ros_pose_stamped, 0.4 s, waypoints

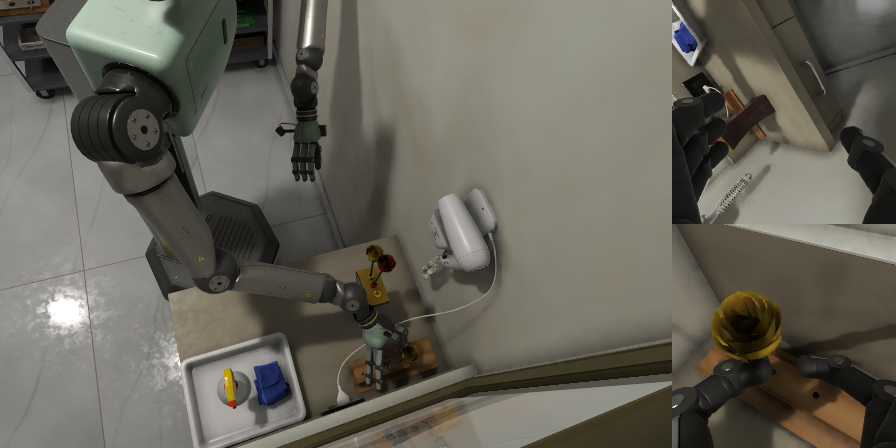R 738 -357 867, 76 -38 -53, -44 -90 2, 17, tips 0 -18 129, 23 103 129, 0 17 131, -23 102 129. L 356 82 942, 33 -63 -71, 19 78 -60, 94, tips 0 57 145, 23 -55 147, 0 -55 147, -23 -55 146. Base. Camera 445 -581 2064, 2 42 -91, 96 26 14
right_pose: {position: {x: 0.7377, y: -0.3567, z: 0.8669}, orientation: {x: 0.853, y: -0.194, z: 0.471, w: 0.116}}
right_gripper: {position: 0.0173}
right_thumb: {thumb_x: 0.0000, thumb_y: -0.0182, thumb_z: 0.1290}
right_index: {index_x: 0.0230, index_y: 0.1025, index_z: 0.1290}
right_middle: {middle_x: 0.0000, middle_y: 0.0168, middle_z: 0.1307}
right_ring: {ring_x: -0.0230, ring_y: 0.1024, ring_z: 0.1294}
left_pose: {position: {x: 0.3560, y: 0.0816, z: 0.9418}, orientation: {x: 0.034, y: 0.923, z: -0.332, w: 0.193}}
left_gripper: {position: 0.0943}
left_thumb: {thumb_x: 0.0000, thumb_y: 0.0567, thumb_z: 0.1450}
left_index: {index_x: 0.0230, index_y: -0.0547, index_z: 0.1470}
left_middle: {middle_x: 0.0000, middle_y: -0.0553, middle_z: 0.1470}
left_ring: {ring_x: -0.0230, ring_y: -0.0553, ring_z: 0.1464}
base: {forward: 0.0000, left: 0.0000, turn_left: 0.000}

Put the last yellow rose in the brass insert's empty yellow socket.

right_pose: {position: {x: 0.7583, y: -0.3495, z: 0.8674}, orientation: {x: 0.846, y: -0.195, z: 0.481, w: 0.120}}
right_gripper: {position: 0.0178}
right_thumb: {thumb_x: 0.0000, thumb_y: -0.0190, thumb_z: 0.1292}
right_index: {index_x: 0.0230, index_y: 0.1026, index_z: 0.1290}
right_middle: {middle_x: 0.0000, middle_y: 0.0168, middle_z: 0.1304}
right_ring: {ring_x: -0.0230, ring_y: 0.1027, ring_z: 0.1292}
left_pose: {position: {x: 0.3557, y: 0.0813, z: 0.9419}, orientation: {x: 0.035, y: 0.923, z: -0.332, w: 0.193}}
left_gripper: {position: 0.0955}
left_thumb: {thumb_x: 0.0000, thumb_y: 0.0570, thumb_z: 0.1450}
left_index: {index_x: 0.0230, index_y: -0.0551, index_z: 0.1470}
left_middle: {middle_x: 0.0000, middle_y: -0.0556, middle_z: 0.1470}
left_ring: {ring_x: -0.0230, ring_y: -0.0554, ring_z: 0.1464}
